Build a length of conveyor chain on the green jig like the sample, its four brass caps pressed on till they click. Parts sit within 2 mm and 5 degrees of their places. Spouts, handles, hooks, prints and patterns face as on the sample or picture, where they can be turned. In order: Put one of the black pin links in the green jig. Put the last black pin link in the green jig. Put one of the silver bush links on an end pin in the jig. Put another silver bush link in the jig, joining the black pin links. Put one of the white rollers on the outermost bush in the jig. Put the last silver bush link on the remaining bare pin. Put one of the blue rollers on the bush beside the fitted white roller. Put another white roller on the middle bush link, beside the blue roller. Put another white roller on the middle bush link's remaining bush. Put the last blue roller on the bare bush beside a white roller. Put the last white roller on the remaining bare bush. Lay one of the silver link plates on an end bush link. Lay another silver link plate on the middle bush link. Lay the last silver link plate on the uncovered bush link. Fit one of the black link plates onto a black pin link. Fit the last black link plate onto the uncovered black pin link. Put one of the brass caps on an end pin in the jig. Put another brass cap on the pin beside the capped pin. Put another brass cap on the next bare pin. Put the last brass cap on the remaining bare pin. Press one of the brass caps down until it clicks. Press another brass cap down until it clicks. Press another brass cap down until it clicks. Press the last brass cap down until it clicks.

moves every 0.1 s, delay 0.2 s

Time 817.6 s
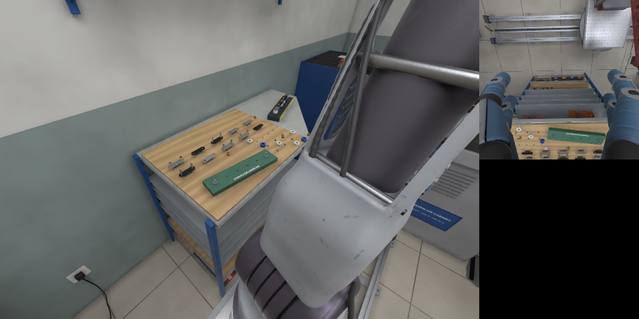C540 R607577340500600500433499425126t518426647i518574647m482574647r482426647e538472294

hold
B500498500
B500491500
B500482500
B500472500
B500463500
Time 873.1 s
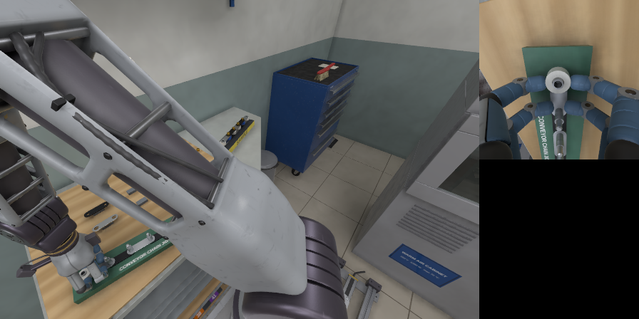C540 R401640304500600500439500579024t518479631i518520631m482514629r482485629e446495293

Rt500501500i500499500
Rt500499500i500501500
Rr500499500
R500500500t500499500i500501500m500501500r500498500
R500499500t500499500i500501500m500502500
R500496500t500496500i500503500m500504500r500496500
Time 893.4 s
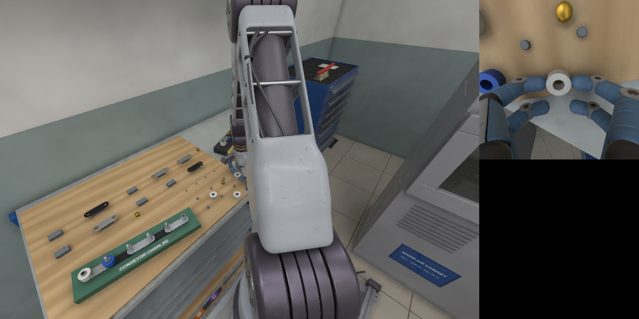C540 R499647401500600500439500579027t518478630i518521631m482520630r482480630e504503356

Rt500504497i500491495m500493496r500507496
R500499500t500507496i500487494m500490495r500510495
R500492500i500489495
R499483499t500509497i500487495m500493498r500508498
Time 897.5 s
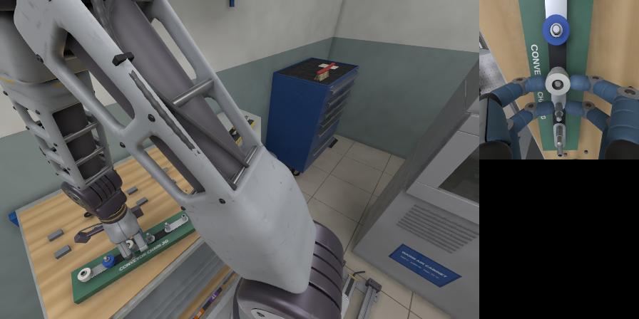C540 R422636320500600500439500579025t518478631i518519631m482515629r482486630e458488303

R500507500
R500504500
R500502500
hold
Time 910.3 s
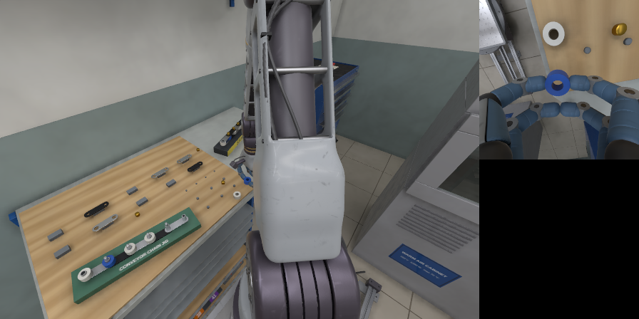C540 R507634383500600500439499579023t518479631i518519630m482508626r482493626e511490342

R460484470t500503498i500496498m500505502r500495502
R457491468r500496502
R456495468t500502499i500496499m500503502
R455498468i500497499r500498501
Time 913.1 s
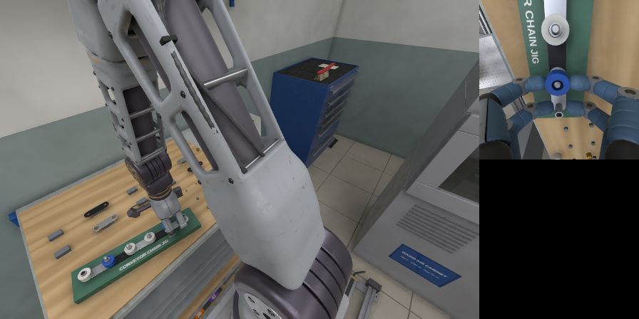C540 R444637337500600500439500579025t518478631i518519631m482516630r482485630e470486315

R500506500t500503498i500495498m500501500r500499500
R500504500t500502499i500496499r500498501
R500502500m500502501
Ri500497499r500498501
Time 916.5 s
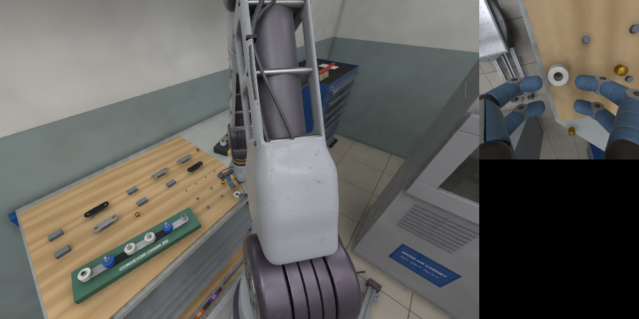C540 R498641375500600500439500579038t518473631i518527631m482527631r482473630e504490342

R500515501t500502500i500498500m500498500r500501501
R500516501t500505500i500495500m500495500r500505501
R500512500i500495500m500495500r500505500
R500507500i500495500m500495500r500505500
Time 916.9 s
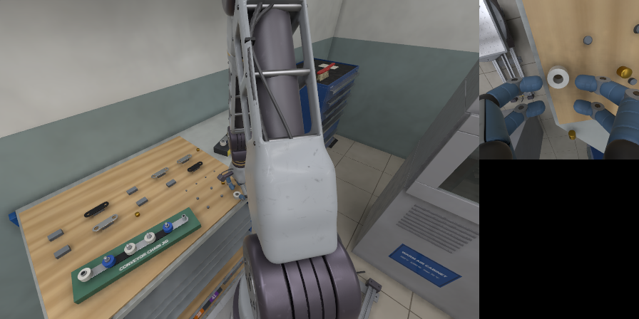C540 R498644375500600500439500579037t518473631i518527631m482527631r482473630e503493345

Rt500502500i500495500m500495500r500505500
Rt500502500r500504500
Rt500498500i500499500m500499500r500501500
Rt500501498i500495497m500496497r500504497
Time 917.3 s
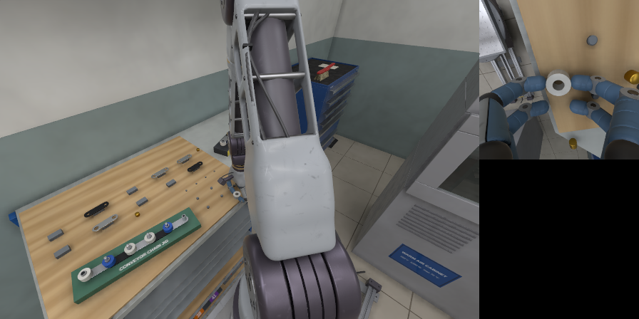C540 R498648375500600500439500579027t518478631i518521631m482521631r482479631e503495348

Rt500505497i500490495m500491495r500508495
R500499500t500508496i500488494m500489494r500511494
R500492500
R499483499t500510497i500487495m500493498r500507498
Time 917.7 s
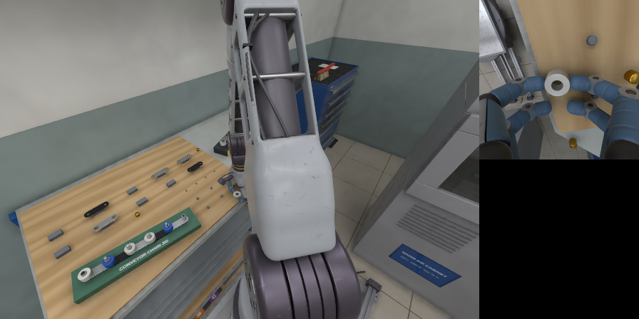C540 R498647375500600500439500579025t518478630i518519630m482516628r482484628e503495347

R494471496t500508498i500488496m500497501r500503501
R487464491t500507498i500490497m500500502r500500502
R476465483t500505498i500492497m500504503r500497503
R466473477t500504498i500494497m500505502r500495502
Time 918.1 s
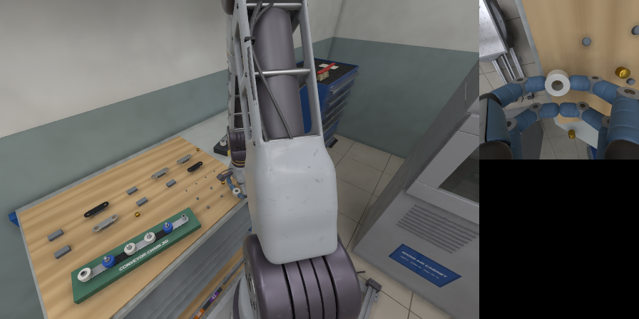C540 R496638374500600500439500579023t518479631i518518631m482507626r482492626e503487337

R459483472t500503498i500495498m500505502r500495502
R455491469t500503499m500504502r500495502
R453497467t500502499i500496499m500503502
R453500467i500497499m500503501r500497501
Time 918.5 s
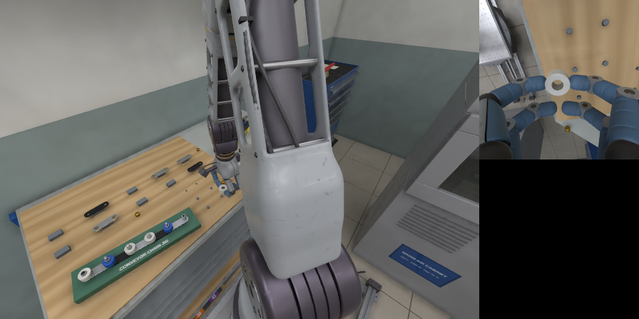C540 R484629365500600500439500579024t518479631i518519631m482511628r482488628e497481326

R454504468t500502499r500498501
R457508470
R470512479
R483514489i500497499r500499500
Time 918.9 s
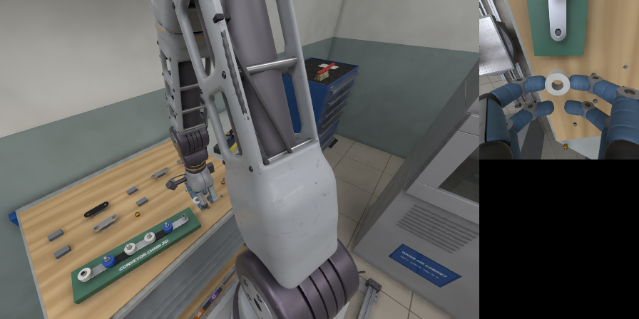C540 R464628351501600500439500579025t518478631i518519631m482515630r482485629e486481319

R493510496m500501501
R498504499
hold
hold
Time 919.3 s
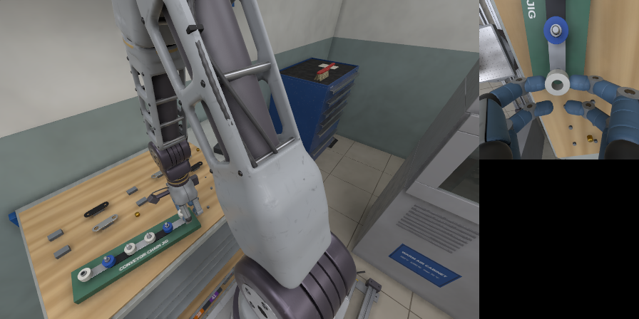C540 R455633345501600500439500579025t518478631i518519631m482515630r482484630e478483319

R500502500m500499499r500501500
R500504500500500501500
R500505500
R501506500i500496498
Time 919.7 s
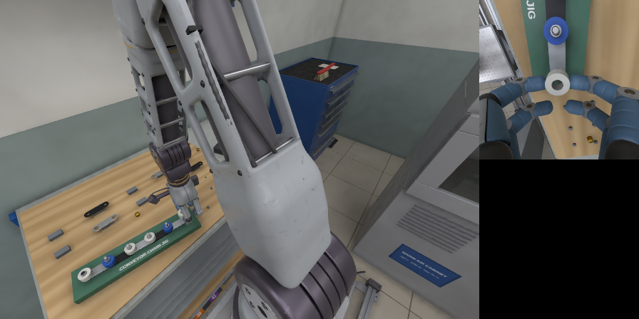C540 R455634345500600500439500579025t518478631i518519631m482515630r482484630e478484319

R500507500
R500508500
R500509500
R500509500
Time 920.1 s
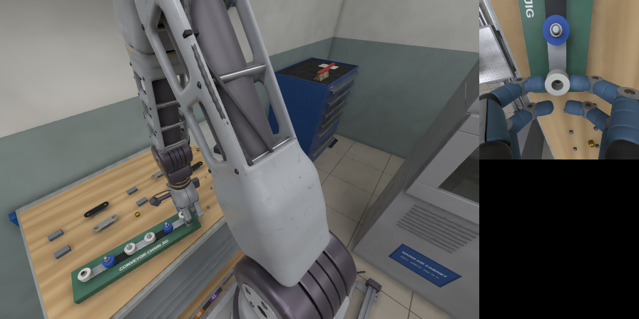C540 R455636345499600500439500579025t518478631i518519631m482515630r482485630e476486322

R500506500
R500504500
hold
hold
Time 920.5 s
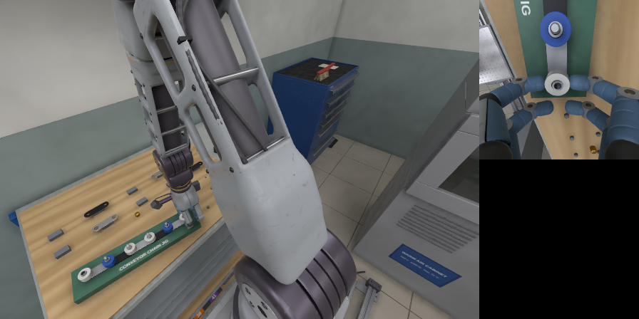C540 R455639345499600500439500579025t518478631i518519631m482515630r482485630e475487323

hold
Rt500501499i500498499
R500499500t500500499i500499500
Rt500499500i500501500m500501500r500499500
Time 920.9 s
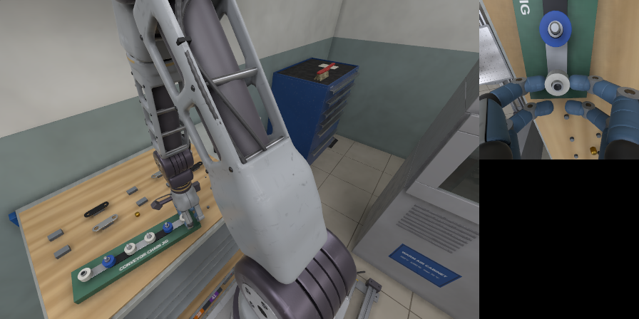C540 R455640345499600500439500579025t518478631i518519631m482515630r482485630e474488324

hold
R500499500t500499500i500501500m500502500r500498500
R500498500t500498500i500502500m500502500r500498500
R500493500t500495500i500505500m500506500r500494500
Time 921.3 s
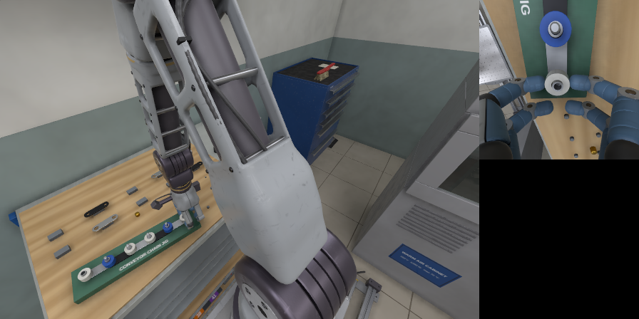C540 R455640345499600500439500579027t518477631i518520631m482515630r482484630e474487324

R500489500t500495500i500507500m500510501r500491501
R500486500t500498500r500492501
R500488500
R500492500i500501499r500497500
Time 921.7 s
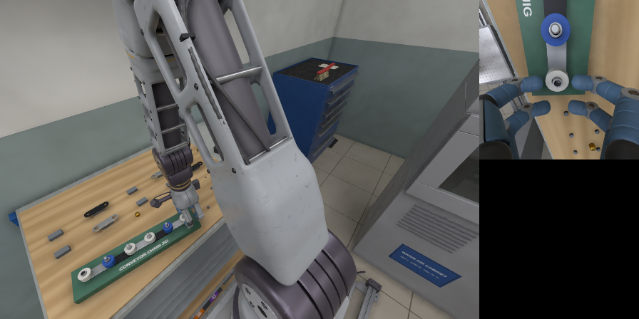C540 R455637345499600500439500579036t518473631i518524631m482521630r482479630e476486322

hold
Rm500501500
hold
hold
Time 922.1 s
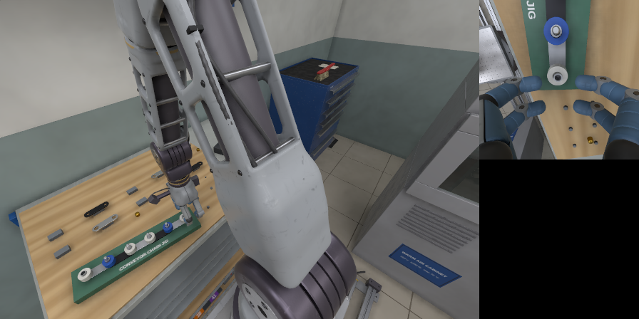C540 R455634345499600500439500579038t518473631i518527631m482527631r482473631e479483319

Rt500495506i500505506m500506506r500494506
Rt500485512i500520514m500520514r500480514
Rt500468516i500536516m500536516r500464516
Rt500463511i500539510m500539510r500461510
Rt500470504
Rt500484499i500513499m500513499r500487499
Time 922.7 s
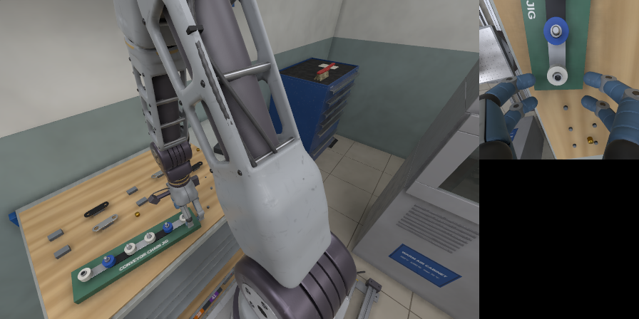C540 R455634345499600500439500579089t518449646i518554646m482554646r482446647e479484319

hold
hold
R499493503t500502500i500499500m500499500r500501500
R498488509t500506500i500495500m500495500r500505500
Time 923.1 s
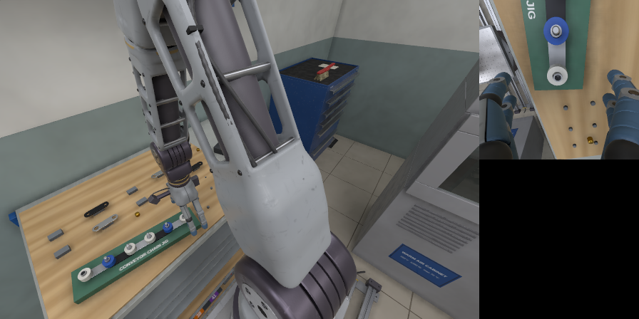C540 R455634345499600500439500579126t518427647i518574647m482573647r482427647e479484319

R494487523500499500500t500509500i500492500m500492500r500508500
R490491536500497499500t500510500i500490500m500490500r500510500
R488494543500497499500t500509499i500489499m500490499r500510499
R488496545500497500500t500507500i500489500m500489500r500511500
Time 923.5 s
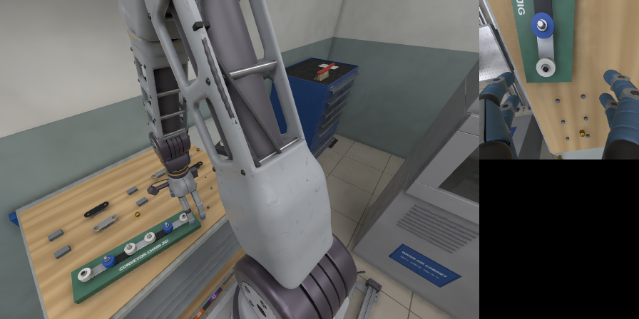C540 R453629352499600500438500579117t518434647i518567647m482567647r482433647e481482318

R487498546500497500500t500505500i500489500m500489500r500511500
R487499546501497500500t500505500i500489500m500489500r500511500
R487500546501497500500t500506500i500489500m500489500r500511500
R488500546t500507500i500489500m500489500r500511500
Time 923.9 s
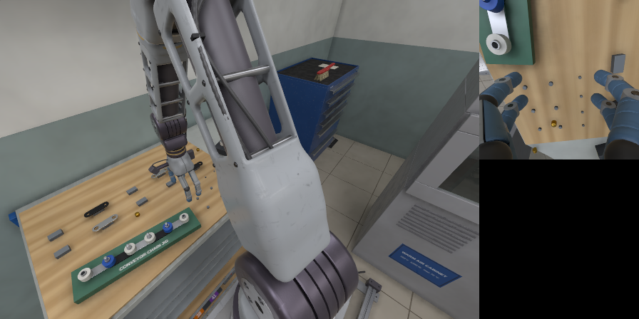C540 R448628371500600499435501576095t518443647i518554647m482554647r482446647e480487327

R488501546500498500500t500508500i500489500m500488500r500511500
R488501546500497500500t500508500i500488500m500488500r500512500
R487501546501497500500t500509500i500488500m500488500r500512500
R487502546501497500500t500509500i500488500m500488500r500512500
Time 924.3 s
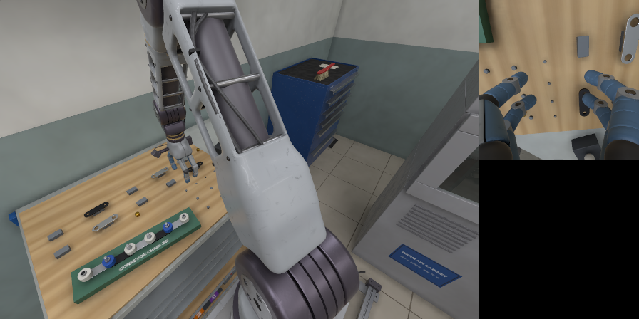C540 R443628391500600499432501573072t518452647i518541647m482540647r482459647e477494336

R487503545501497500500t500509500i500494500m500494500r500510500
R488505545500497500500t500509500i500495500m500495500r500505500
R488509544500497501500t500510500i500496500m500496500r500504500
R489514541501497501500t500511500
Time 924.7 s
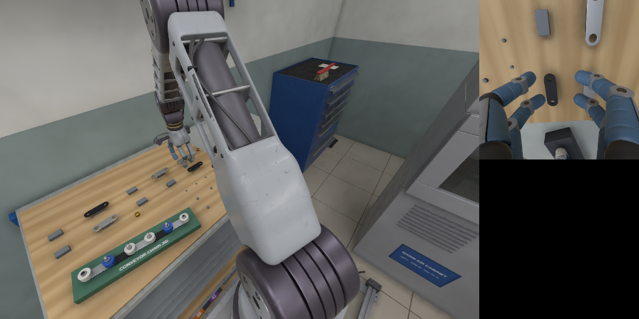C540 R437629413501600500428501570048t518464647i518529647m482529647r482473647e473508349

R492516529501498500500t500504499i500493499m500493499r500507499
R496516517t500501500i500499500m500499500r500501500
R498511507t500501500i500499500m500499500
Rt500503500i500502500m500502500
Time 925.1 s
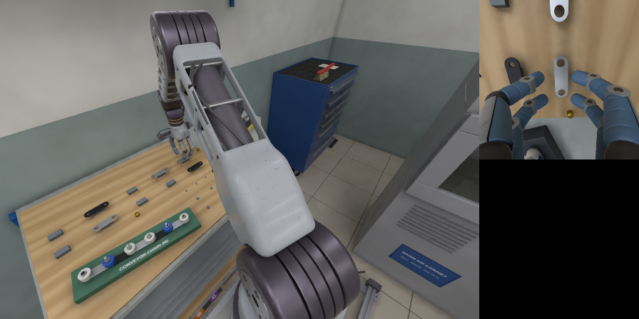C540 R434634425500600499426501567035t518473647i518524646m482524646r482477647e471518356

Ri500501500
hold
R500501500500499500500
R500507499
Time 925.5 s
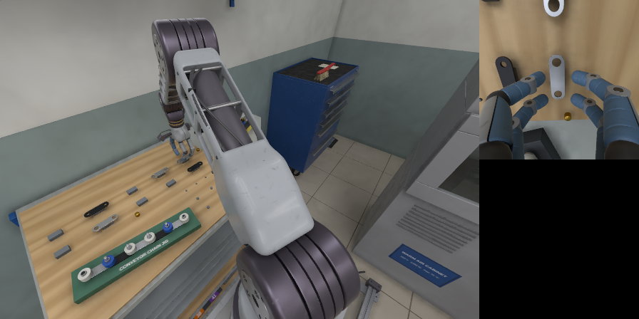C540 R434636426500600500426500567034t518475647i518525647m482525646r482476647e471520358

R499513498t500502500i500498500m500499500r500502500
R499514498t500505500i500495500m500495500r500506500
R500512499t500505500m500492500
Rt500505500i500495500m500495500r500506500
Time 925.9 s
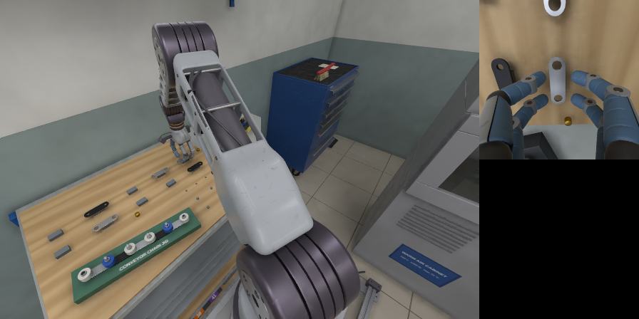C540 R433640426500600500426500567030t518477647i518523647m482524646r482477647e470522359

R500502500t500505500i500495500m500495500r500505500
Rt500505500i500495500m500499500r500501500
Rt500503499i500495498m500494498r500506498
Rt500507497i500488495m500487495r500513495
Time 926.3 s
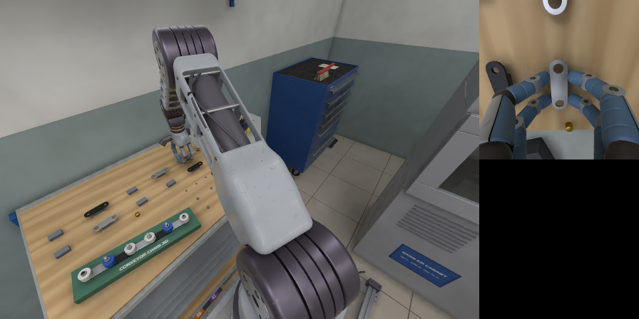C540 R433642426500600500426500567021t518482647i518519647m482519647r482482647e470523359

Rt500511495i500483493m500482493r500518493
R500499500i500485494
R500492500m500484494
R500483498
